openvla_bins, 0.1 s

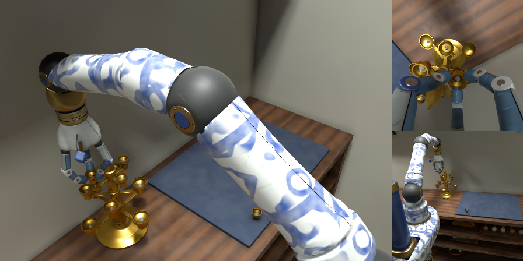R -239 95 814, 5 81 58, -98 -8 19, 23, tips 0 -20 146, 18 9 146, -16 8 146. Base. Camera 802, -3 -80 -60

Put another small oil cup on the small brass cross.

128 129 129 129 128 129 15 128 128 128 128 128 128 128 128 128 128 128 128
